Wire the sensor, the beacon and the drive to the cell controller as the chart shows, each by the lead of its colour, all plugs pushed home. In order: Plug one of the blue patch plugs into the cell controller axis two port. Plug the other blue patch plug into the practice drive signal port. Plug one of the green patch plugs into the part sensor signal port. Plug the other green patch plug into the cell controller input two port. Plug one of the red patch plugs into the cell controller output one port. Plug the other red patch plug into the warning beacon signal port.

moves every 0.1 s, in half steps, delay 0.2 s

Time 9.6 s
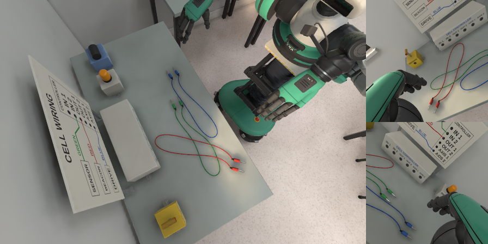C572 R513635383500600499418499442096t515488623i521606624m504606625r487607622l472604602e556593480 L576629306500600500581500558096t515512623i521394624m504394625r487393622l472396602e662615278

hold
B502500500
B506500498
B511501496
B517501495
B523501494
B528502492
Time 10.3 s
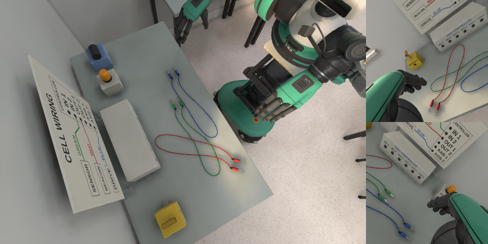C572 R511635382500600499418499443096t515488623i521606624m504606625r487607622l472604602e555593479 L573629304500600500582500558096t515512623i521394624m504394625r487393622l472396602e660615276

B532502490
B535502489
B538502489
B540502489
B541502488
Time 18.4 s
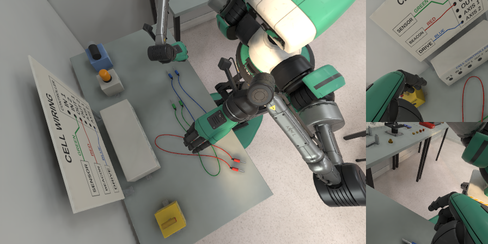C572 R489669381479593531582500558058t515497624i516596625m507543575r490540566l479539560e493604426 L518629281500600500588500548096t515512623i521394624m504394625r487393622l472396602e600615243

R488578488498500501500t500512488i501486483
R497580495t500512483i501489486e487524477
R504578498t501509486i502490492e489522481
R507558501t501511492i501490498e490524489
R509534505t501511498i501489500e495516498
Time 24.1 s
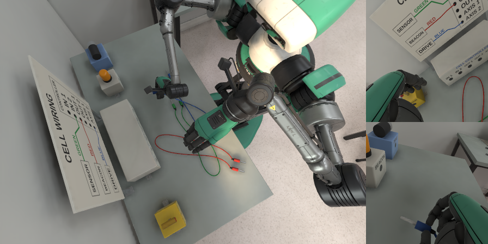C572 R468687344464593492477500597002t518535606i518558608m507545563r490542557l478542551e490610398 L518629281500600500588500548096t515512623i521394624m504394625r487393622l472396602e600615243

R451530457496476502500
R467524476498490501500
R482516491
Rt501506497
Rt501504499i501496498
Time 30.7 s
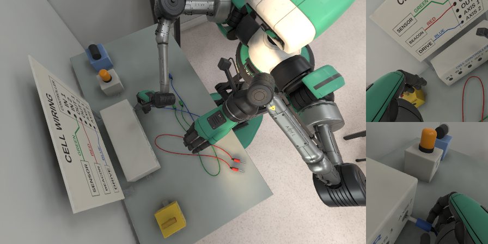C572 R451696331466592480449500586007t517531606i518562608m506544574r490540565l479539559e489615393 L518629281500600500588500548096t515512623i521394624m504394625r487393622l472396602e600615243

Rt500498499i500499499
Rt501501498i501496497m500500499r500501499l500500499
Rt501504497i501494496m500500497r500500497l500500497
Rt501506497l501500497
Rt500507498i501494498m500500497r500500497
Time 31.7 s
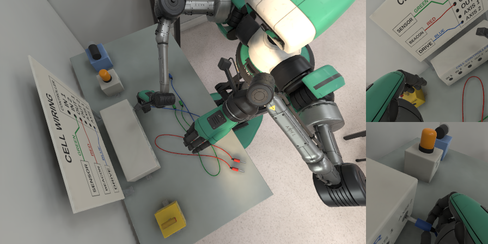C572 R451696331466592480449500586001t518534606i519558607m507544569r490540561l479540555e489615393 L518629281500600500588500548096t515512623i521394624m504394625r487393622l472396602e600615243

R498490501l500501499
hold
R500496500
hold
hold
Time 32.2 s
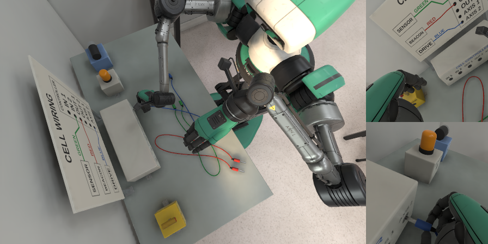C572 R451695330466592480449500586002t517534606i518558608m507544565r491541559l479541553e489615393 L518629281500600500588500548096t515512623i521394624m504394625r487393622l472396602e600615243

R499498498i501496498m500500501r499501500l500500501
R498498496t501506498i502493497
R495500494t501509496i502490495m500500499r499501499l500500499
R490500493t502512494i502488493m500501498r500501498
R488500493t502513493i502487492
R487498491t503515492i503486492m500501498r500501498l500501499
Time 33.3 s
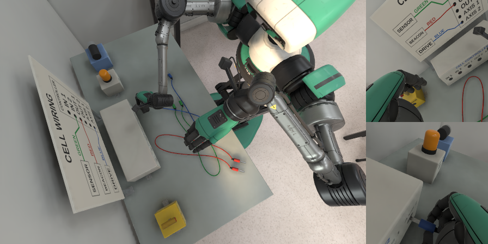C572 R449696329466592480449500586000t515537604i519555607m507546561r490543556l478542551e489616391 L518629281500600500588500548096t515512623i521394624m504394625r487393622l472396602e600615243

R478490486t505520488i504483488
R478488486i504482487
R478488486t506520487
R477486484t507520486i505482486
R476486482
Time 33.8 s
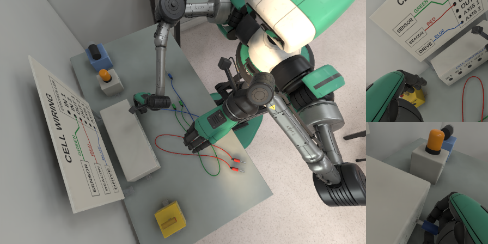C572 R446697328467592480449500586000t514540606i519550607m507546560r490543556l478542551e489617390 L518629281500600500588500548096t515512623i521394624m504394625r487393622l472396602e600615243

Rt507520487i504483487
R483486488t506516490i503487490m500499503
R495484494t505513492i502490492m500499504r500500501l501499501
R502484499t505508496i501495496m500498505r500499502l501499502
R502484499i501494495m500498506r500499503l501499503
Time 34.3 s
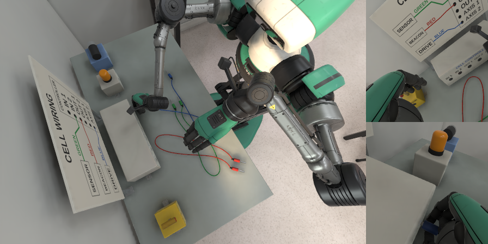C572 R444697327466592480449500586000t514541607i519550608m506546560r490543556l478542551e489618389 L518629281500600500588500548096t515512623i521394624m504394625r487393622l472396602e600615243

R502486499t505511493i502491493m500499506
Rt507523482i505479481m500500503r500501500l500499500
Rm500500502r500501498l500500498
R499488498m500500501
R492488493t504501499i500501499m500499505r500499501l500500501
R486488489i500501499m500499508r500498504l501499504
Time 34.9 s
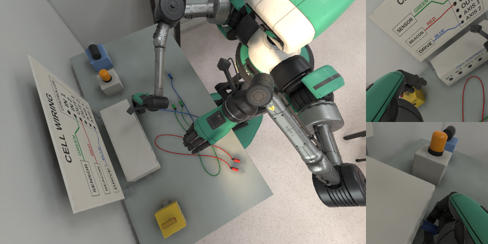C572 R445696327467592480449500586000t514542608i519550609m507545562r490543559l478540553e489618390 L518629281500600500588500548096t515512623i521394624m504394625r487393622l472396602e600615243

R482488486t504502499m499498510r500498506l501499505
R481490487t508525481i506476480m500499506r500500502l500500502
Ri506474478m500500501r500501498l500501498
Rm500501500r500500497
R492490497i506478479m500500501r500500497
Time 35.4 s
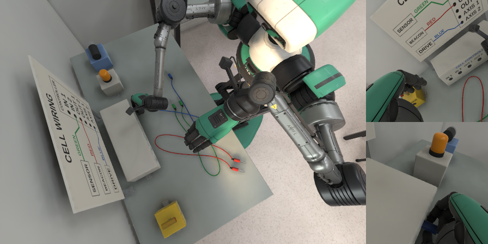C572 R444696326466592480449500586000t515540609i519554611m506544565r490541563l479540557e490618388 L519629281500600500588500548096t515512623i521394624m504394625r487393622l472396602e600615243

R497488499t503502498i500501498m500499506r499500500l501500500
R500488500m500498508r500500503l500499503
Rm500498510r500499505l500499504
Rt507526479i507476478m500499506r500500502l500499502
Ri507474477m500500501r500501497l500501498
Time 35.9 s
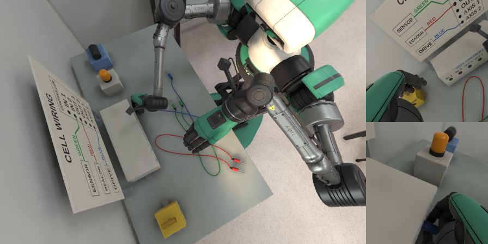C572 R444696327466592479449500586000t515540610i519553611m506545564r490541560l479540555e489618389 L518629281500600500588500548096t515512623i521394624m504394625r487393622l472396602e600615243

Rt505524481i506476479m500501499r500500497l501501498
R500490500t502502497i501498497m500501500r500500497l501501498
R503488501i500500498m500499505r499500500
R504488503m500499507r500500502l500499502
R505490502t504514491i503486490m500500502r500500501l500499501
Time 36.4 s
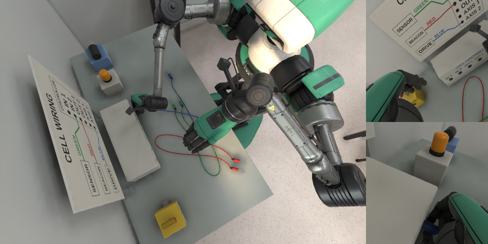C572 R444696327467592480449500586000t515541609i519551610m506545563r490541560l479541555e489618389 L518629281500600500588500548096t515512623i521394624m504394625r487393622l472396602e600615243

R504492503t503510492i502490492m500500502r500500502l500500501
Rt502500497i500500496m500500502r500500502l500500502
Rt502494498i499508497m500499508
Rt501493498i496510497m499499509r500500502
Rt501495498i498507498m499500508r500500502l500500502
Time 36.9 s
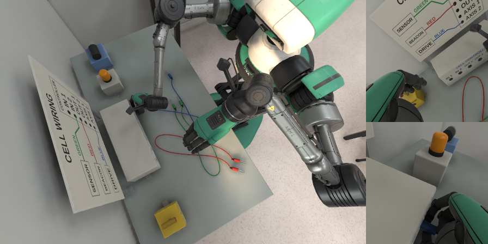C572 R444696327467592480449500586000t517538609i522553610m507544565r490541562l478540556e489618390 L517629281500600500588500548096t515512623i521394624m504394625r487393622l472396602e600615243

Rt500497498i498504499m499500505r500500502
Rt500500498i499500500m500500502
Rt500501499i500499501r500499501l501499501
R504502503
R509502505i500499500
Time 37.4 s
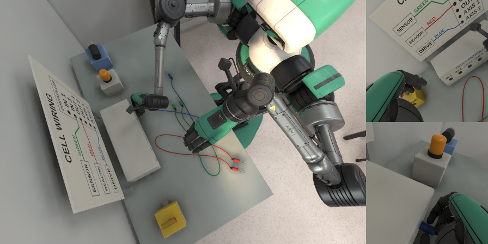C572 R444694327466592480449500586008t518531607i518563607m506543575r490541565l478540559e489617390 L518629281500600500588500548096t515512623i521394624m504394625r487393622l472396602e600615243

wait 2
Rm500501500
hold
R503496501t500499500i500501500
R510486507
R518472516500504500500
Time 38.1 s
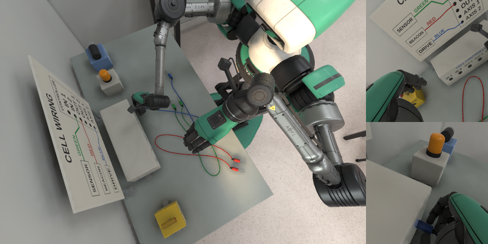C572 R445695328466592480449500586006t518532606i518562608m506544574r490540566l479539560e489617390 L518629281500600500588500548096t515512623i521394624m504394625r487393622l472396602e600615243

R537456536500522500500
R551450553500540500500m500499500
R554458559502552499500
R548472559502558499500e502488508
R542484557501560497500e499494507
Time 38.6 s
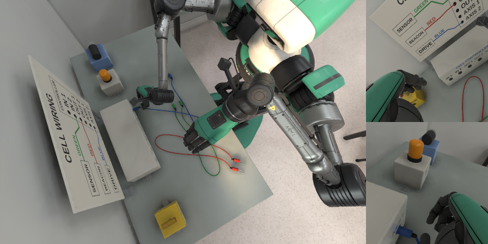C572 R453687335463592484462500592008t518531606i518563608m506544575r490540566l479539560e490612395 L518629281500600500588500548096t515512623i521394624m504394625r487393622l472396602e600615243

R537490556501560497500e496502511
R536500554501560497500e494506511
R534502553501560497500e502492508 Le498500501
R532504554501562497500e502488514
R534508555501562497500
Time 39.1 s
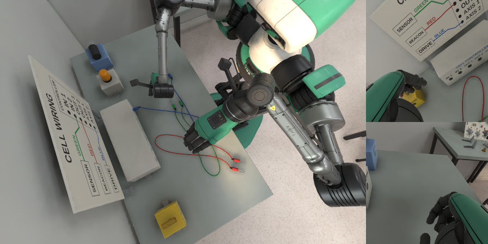C572 R464683350461592505513501599007t518531606i518563608m506543575r490540566l479539560e489611398 L518629281500600500588500548096t515512623i521394624m504394625r487393622l472396602e600615243

R534512555501562497500
R533520555501560497500
R535530556499560498500
R538538557499556498500
R531538543500538500500
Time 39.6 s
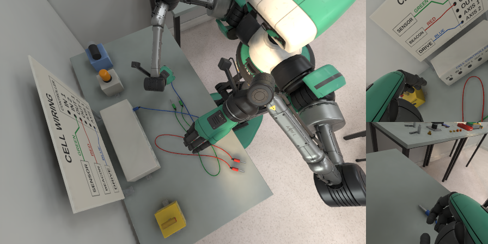C572 R473686365470592524563500578007t518531606i518563608m506543574r490540566l479539560e488611406 L518629281500600500588500548096t515512623i521394624m504394625r487393622l472396602e600615243

R521532526500518500500
R511518510
hold
hold
hold
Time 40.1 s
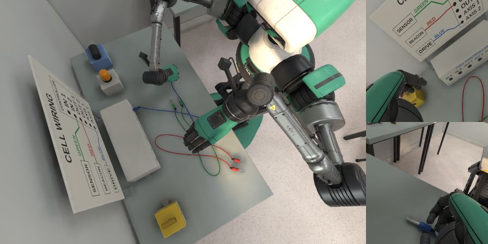C572 R480694375478592531582501557007t518531606i518563608m506543574r490540566l479539560e487616415 L518629281500600500588500548096t515512623i521394624m504394625r487393622l472396602e600615243

R511512506499502498500
R520524510501504497500
R522530509502504499500
R516528506500504500500
R509528505
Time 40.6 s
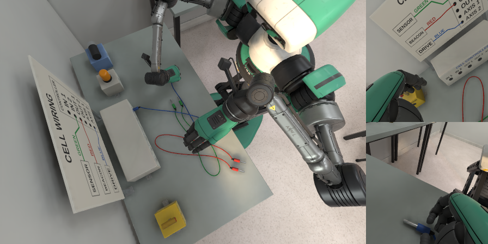C572 R483698376480593532583499555007t518531606i518563608m506543574r490540566l479539560e487617415 L518629281500600500588500548096t515512623i521394624m504394625r487393622l472396602e600615243

R504524503
R502518499
R500512500
R500508500
hold
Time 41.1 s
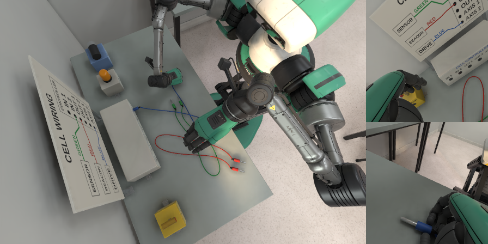C572 R485704377480593532584499554007t518531606i518563608m506543574r490540566l479539560e486620415 L518629281500600500588500548096t515512623i521394624m504394625r487393622l472396602e600615243

hold
R498504501t499502501i500498501
R498500501t499504501i500496501
hold
Rt499504500i500495500
R500502500t500498500i500499500
R500500500t500501498i501497498m500500499r500500499l500500499
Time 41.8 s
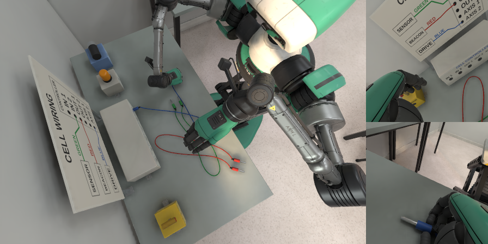C572 R484704377480593532584500554003t518534606i518561608m506543574r490540566l479539560e486620415 L518629281500600500588500548096t515512623i521394624m504394625r487393622l472396602e600615243

R498492501t500504497i501495497m500500497r500500497l500500497
R494478505500498500500t500506497i501494497l501500497
R479458516500488500500t500503499i500497499m500500497r500500497
R461448529500474500500t500502500m500500497r500500497l501501497
R442450545500460500500m500500497
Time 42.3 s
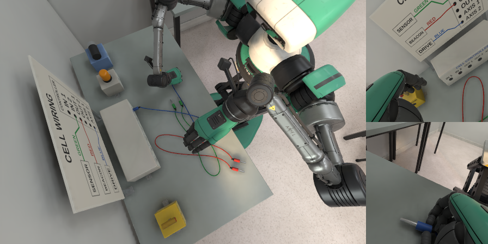C572 R484702377480593532584500554002t518534605i518559607m506543572r490540563l479539558e486619416 L518629281500600500588500548096t515512623i521394624m504394625r487393622l472396602e600615243

R428458554500448500500t501503499m500500497r500500497
R423466556501444502500t501504498i501496498m500500497r500501497l500500498
R423472556501442502500t501505498m500500497l500500498
R424480555501440502500i501495498m500500497r500501498l500500498
R422484554501440502500t501506497i501494497r500501498l500501498
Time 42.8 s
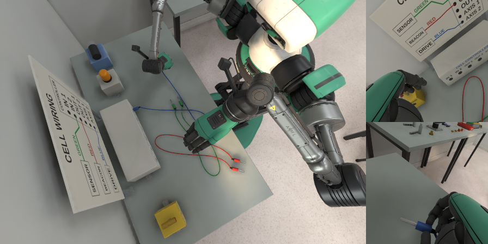C572 R468690388470593521558500581002t518534606i518559607m506543568r490540560l479540554e489614427 L518629281500600500588500548096t515512623i521394624m504394625r487393622l472396602e600615243

R419490553501442502500m500501498
R416494552501442502500t501507497i501493497r499501499e528524569
R414498552501440502500m500501498r499501499l500501499e532546578
R411500551502440504500m500501499e533560575
R408506548502442504500e535560565 Le498498501
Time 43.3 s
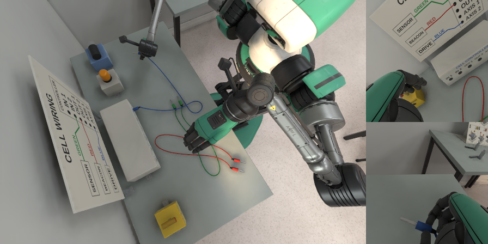C572 R447687402464593503509500600002t518534606i518558607m506544564r490541557l478541552e496615445 L518629281500600500588500548096t515512623i521394624m504394625r487393622l472396602e600615243

R404514545500446504500e534552548
R408524534499454503500e516532524
R415530522499466503500e501522502
R439528507499480503500e488516488
R466522498
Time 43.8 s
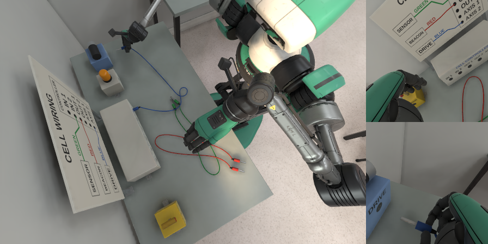C572 R423690413467593485461501592002t518534606i518558608m506545563r490542556l478542551e503628459 L518629281500600500588500548096t515512623i521394624m504394625r487393622l472396602e600615243

R487510495
R495502498t500506498i501495498r500501499
R499500498501500502500t500503499i501497499r500501500
Rm500500501r500501501l500500501
Rm500500502r500500502
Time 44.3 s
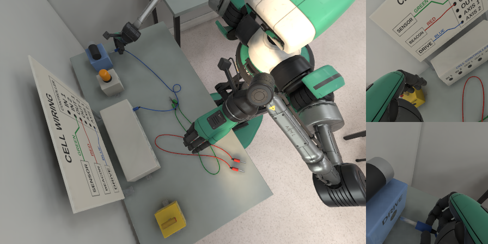C572 R414695413468593482453500588002t518534606i518558608m506545563r490542556l478542551e501630457 L518629281500600500588500548096t515512623i521394624m504394625r487393622l472396602e600615243

Ri500497498l501499502
Rm500499502
hold
hold
R496498497501504497500
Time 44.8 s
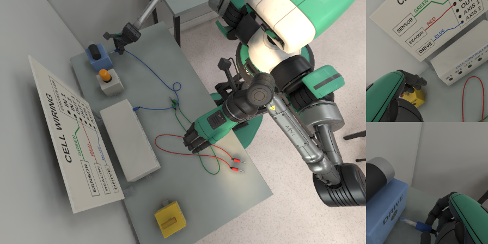C572 R414695413467593483453500588003t518534606i518558608m506545565r490542558l478541553e501630456 L518629281500600500588500548096t515512623i521394624m504394625r487393622l472396602e600615243

R490498493501508497500
R489498492501506497500
R491498495
R492498497
R491498495
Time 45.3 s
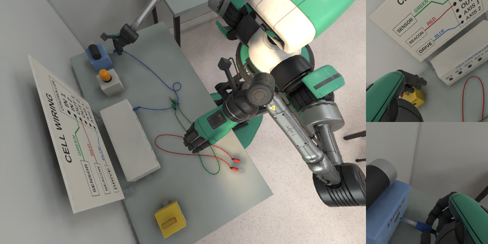C572 R412694412468594485456500590002t518534606i518558608m506544566r490542558l479541553e498629453 L518629281500600500588500548096t515512623i521394624m504394625r487393622l472396602e600615243

R490500493
R490500493
hold
hold
hold
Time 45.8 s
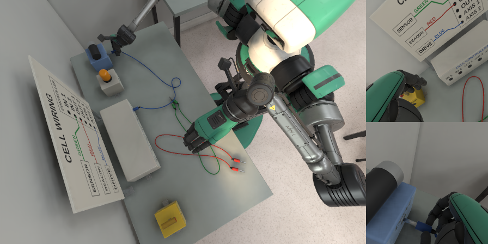C572 R410694410468594485456500590002t518534606i518558608m506544566r490542558l479541553e497629451 L518629281500600500588500548096t515512623i521394624m504394625r487393622l472396602e600615243

R499498498t501506497i501495497r500499501
R498498496t501509496i501492496
R496500495t501510495i502491495m500501499r500500499l500501499
R493500494m500501498r500501498
R490500493l500501498
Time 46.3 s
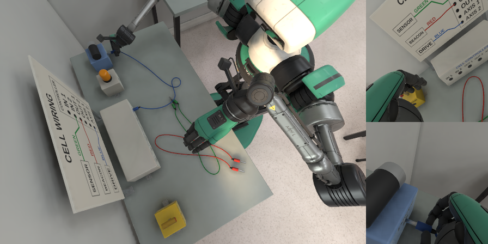C572 R409694410468594485456500590001t518535606i518558608m506544566r490542559l479541553e496628450 L518629281500600500588500548096t515512623i521394624m504394625r487393622l472396602e600615243

R489498492t502511494i502489494m500500498
R489498490t502513493i502487493r500501499
R489500492t503515492i503485492
R490500493t503517491i503483490
R489498492t503519489i502481488
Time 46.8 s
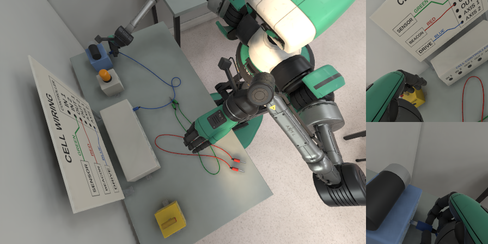C572 R407694409469594485457500590001t518536605i520558608m506545563r490543556l478542551e495628448 L518629281500600500588500548096t515512623i521394624m504394625r487393622l472396602e600615243

R487498491t504520488
R484498490
R481498487
R477498484
R478500486
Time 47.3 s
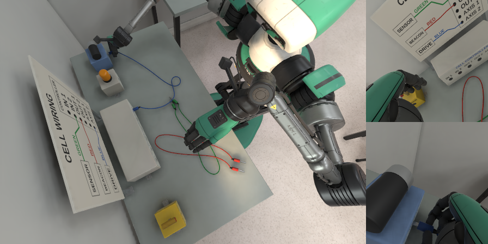C572 R406694408468594485457500590000t516536605i518558607m506545563r490543556l478542551e494628447 L518629281500600500588500548096t515512623i521394624m504394625r487393622l472396602e600615243

R481498489
hold
R489498492
R494498496
R500498500
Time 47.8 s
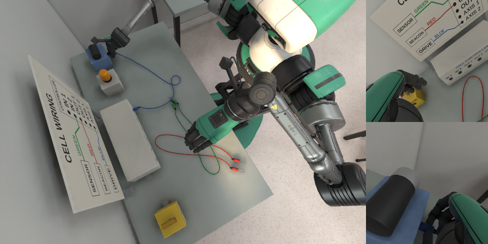C572 R404694407468594485457500590000t515536605i518558607m506545563r490543556l478542551e493628444 L519629281500600500588500548096t515512623i521394624m504394625r487393622l472396602e600615243

hold
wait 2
R499498498t503515491i503484490
R503498501t502511494i502488493r500500499
Rt502509496i502490495
R504498503t501506497i501493497
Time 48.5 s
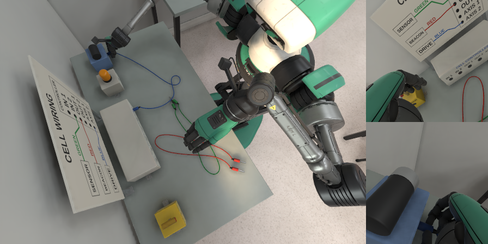C572 R404694407468594485456500590000t517536605i519558607m506545563r490543556l478542551e493628445 L518629281500600500588500548096t515512623i521394624m504394625r487393622l472396602e600615243

Rt501502499i501497499r500500501
Rt500500499i500500499
Rt499499499i500501499
Rt500499500i500502499
R500498500i500501500
R500498500t500499500
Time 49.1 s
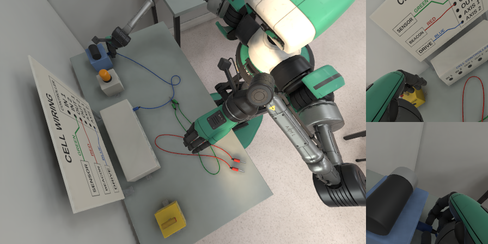C572 R405694408468594485456500590003t517534606i519560608m506545563r490543557l478542551e494628446 L518629281500600500588500548096t515512623i521394624m504394625r487393622l472396602e600615243

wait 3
Lm500501500
Li498500500m500515500r500508501l500501501
Li496500500m500547485r500538496l502520507
Li495500500m501556465r502563471l505552499
Lm502543453r502555450l507563472
Li498500500m502519463r502529451l505543453
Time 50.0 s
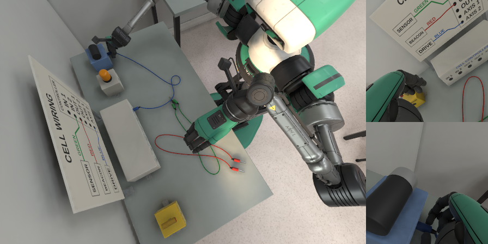C572 R405694408468594485456500590005t517533606i519561608m506545563r490543557l478542551e494628446 L518629281500600500588500548093t515512623i519394624m504413624r487405623l472400605e600615243

Lr501506472l502516460
Ll500500483
Lr501499497l501500497
R505494502t500499500i500501500 L499504507t500495501i500505501r500499498l501499497
R511484506 L495514518503500501500t500489501i500511501
